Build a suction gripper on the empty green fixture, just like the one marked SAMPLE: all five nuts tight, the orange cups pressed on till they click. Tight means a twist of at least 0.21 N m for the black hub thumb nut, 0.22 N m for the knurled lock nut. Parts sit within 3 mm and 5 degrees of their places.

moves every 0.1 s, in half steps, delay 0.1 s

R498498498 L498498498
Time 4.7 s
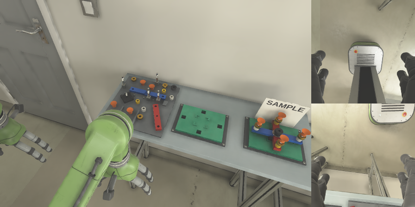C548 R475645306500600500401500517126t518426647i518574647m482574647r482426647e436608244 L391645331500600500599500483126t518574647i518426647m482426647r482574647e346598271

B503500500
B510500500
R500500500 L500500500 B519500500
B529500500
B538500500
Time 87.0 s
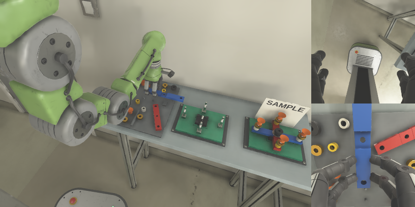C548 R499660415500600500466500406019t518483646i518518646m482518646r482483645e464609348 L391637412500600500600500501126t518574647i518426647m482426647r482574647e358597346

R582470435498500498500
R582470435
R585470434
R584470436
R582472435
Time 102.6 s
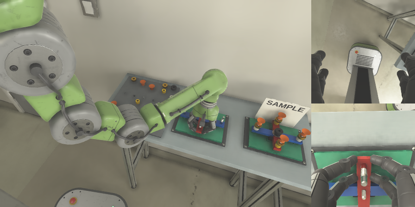C548 R545669370499600500406499533019t519484645i518519645m482519645r482484645e478615333 L391637412500600500600500501126t518574647i518426647m482426647r482574647e358597346

R500498500500498500500
hold
hold
R496498499500502498500
hold
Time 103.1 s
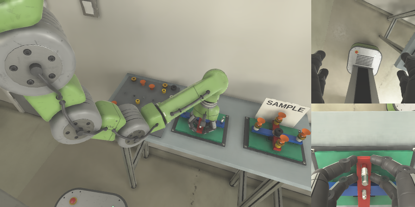C548 R546669370499600500405499532019t519484645i518519645m482519645r482484645e478615333 L391637412500600500600500501126t518574647i518426647m482426647r482574647e358597346

hold
hold
R498500498
R498502498t500522489i500465481m500465481r500532484
Rt500508497i500487495m500487495r500512496
R498502500t500499500i500500501m500500501r500500501
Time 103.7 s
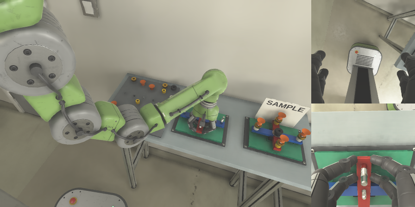C548 R545669370500600500406500533019t519484645i518519645m482519645r482483645e478615333 L391637412500600500600500501126t518574647i518426647m482426647r482574647e358597346

Rt500499500i500501500m500501500r500499500
R498504498t500499500i500501500m500501500r500499500
Rt500498499i500502499m500502499r500499499
Rt500495500i500504500m500504500r500495500
Rt500494500i500505500m500505500r500493500
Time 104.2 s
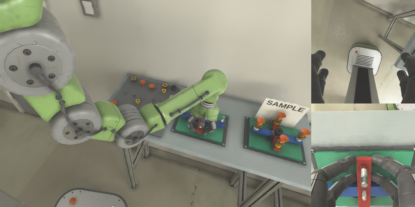C548 R545669370500600500406500533025t519481646i518522646m482522646r482481646e478615333 L391637412500600500600500501126t518574647i518426647m482426647r482574647e358597346

Rt500495501m500504501r500493501
Ri500501501m500502501r500494501
R498494500m500500501r500497501
R498480500m500499500r500500501
R498462502i500499500r500502500
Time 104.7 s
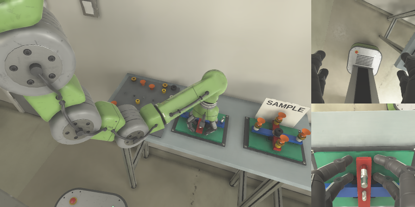C548 R545669370500600500406500533035t519475646i518526647m482526647r482473647e478615333 L391637412500600500600500501126t518574647i518426647m482426647r482574647e358597346

R495436507
R488420520500502500500t500502500i500497500m500497500r500504499
R473428548500506500500t500505499i500492498m500492498r500509498
R460452576500508502500t500501500i500498500m500498500r500502500
R453478593500508502500t500506499i500491498m500491498r500509498
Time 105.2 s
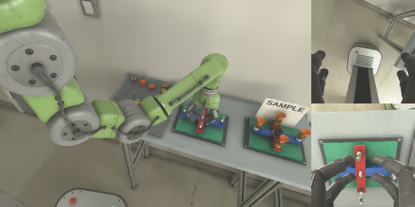C548 R542653377501600501407500536027t519478646i518521646m482521646r482479646e479611338 L391637412500600500600500501126t518574647i518426647m482426647r482574647e358597346

R452498599500510502500t500499501i500502501m500502501r500497501
R450510601500510500500
R450512599500510500500m500505501r500495501
R450512599502510500500
R452514597502510500500
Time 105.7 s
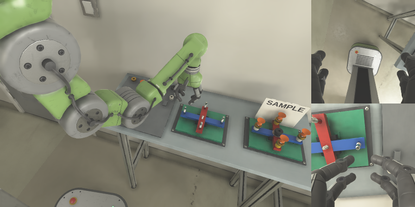C548 R531654400500600499410500543028t519478647i518522647m482522646r482478647e478609347 L391637412500600500600500501126t518574647i518426647m482426647r482574647e358597346

R456520590502510498500
R460526578502508498500
R473530550
R488530522
R495520503
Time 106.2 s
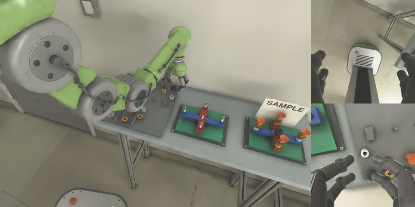C548 R521661422500600499413501549029t519477647i518523647m482523646r482477647e477607359 L391637412500600500600500501126t518574647i518426647m482426647r482574647e358597346

R499506496502502500500
hold
hold
R500514502
R501530504
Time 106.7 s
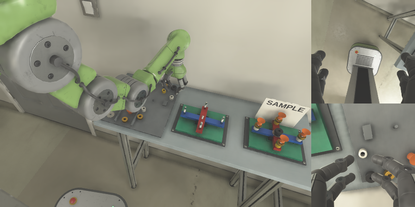C548 R521663422500600500413500550029t519477647i518523647m482523646r482477647e477608359 L391637412500600500600500501126t518574647i518426647m482426647r482574647e358597346

R502540502
R500540500t500503500i500497500m500498500r500503500
R498534498t500505500i500495500m500495500r500505500
R498520498t500505500i500495500
R498508498t500505500i500495500m500495500r500505500
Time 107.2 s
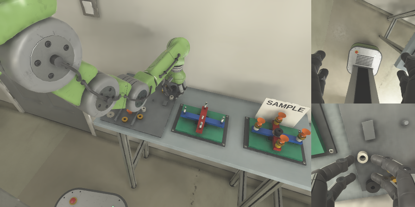C548 R521673423500600500413500550023t519481647i518520647m482520646r482480647e478608359 L391637412500600500600500501126t518574647i518426647m482426647r482574647e358597346

Rt500505500i500495500m500495500r500505500
Rt500505500i500495500m500495500r500505500
Rt500500499i500500499m500495500r500505500
Ri500500499m500495500r500505500
Rm500495500r500505500
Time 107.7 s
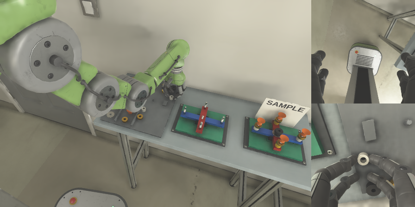C548 R521673423500600500413500550017t519484647i518517647m482514646r482486647e478608359 L391637412500600500600500501126t518574647i518426647m482426647r482574647e358597346

Rm500495500r500505500
Rm500495500r500505500
R498496498t500499500m500495500r500505500
R498492498t500501500i500498499m500499499r500501499
R498486500t500506498i500491497m500493496r500508496
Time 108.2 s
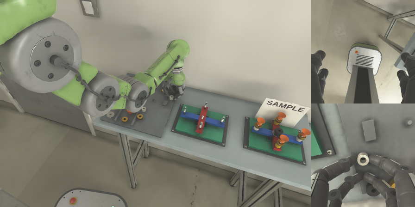C548 R521673423500600500413500550019t519483646i518518647m482507647r482493647e478608359 L391637412500600500600500501126t518574647i518426647m482426647r482574647e358597346

R498484500t500512496i500483494m500485492r500515492
R498488500t500514494i500480492m500481490r500519490
R498494498t500513495m500482491
hold
hold
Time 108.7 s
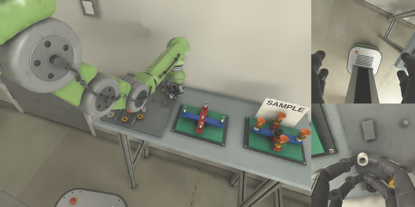C548 R521671423500600500413500550014t519485646i518515646m482505645r482495645e478608359 L391637412500600500600500501126t518574647i518426647m482426647r482574647e358597346

R503482492
R513468486
R534460467
R554462447
R571460431
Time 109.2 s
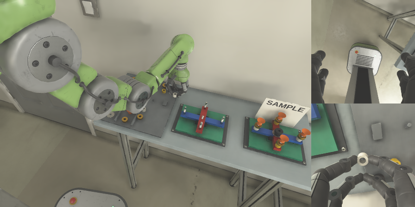C548 R526665419500600500413500550014t519485646i518515646m482505645r482495645e479608358 L391637412500600500600500501126t518574647i518426647m482426647r482574647e358597346

R578460426
R578460426
R578460426
R578460426
R578460426
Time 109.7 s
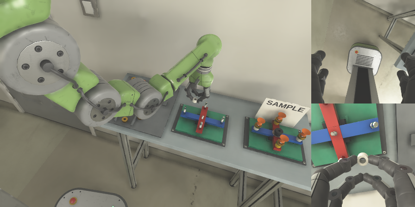C548 R547655400500600501413499550014t519485646i518515646m482505645r482495645e487606351 L391637412500600500600500501126t518574647i518426647m482426647r482574647e358597346

R578458426
R576464426
R573482432
R561504440
R537522462
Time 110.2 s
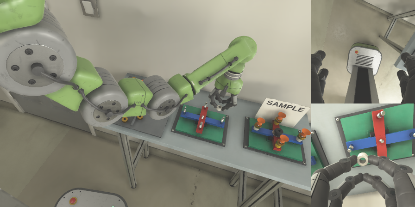C548 R567648382499600500413499550014t519485646i518515646m482505645r482495645e499599346 L391637412500600500600500501126t518574647i518426647m482426647r482574647e358597346

R515528484
R501520496
hold
R496498499
hold
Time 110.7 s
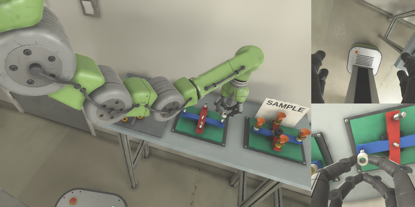C548 R570653379500600500413500550014t519485646i518515646m482505645r482495645e502599344 L391637412500600500600500501126t518574647i518426647m482426647r482574647e358597346

hold
R498500498
R498502498
R498502498
R496504497
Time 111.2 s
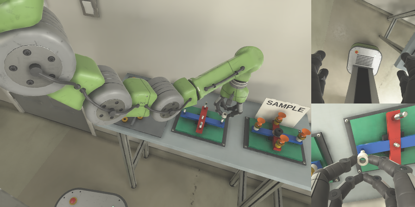C548 R570654379500600500413500550014t519485646i518515646m482505645r482495645e502599344 L391637412500600500600500501126t518574647i518426647m482426647r482574647e358597346

R496508497
R496514497
R498520498
R498526498
R498528500
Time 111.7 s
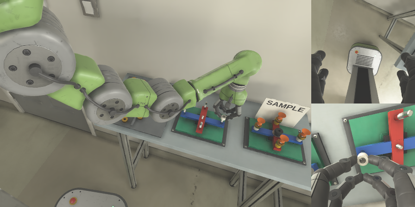C548 R570658379500600500413500550014t519485646i518515646m482505645r482495645e502600344 L391637412500600500600500501126t518574647i518426647m482426647r482574647e358597346

R496530499
R496526499
R496518497
R498508498
hold
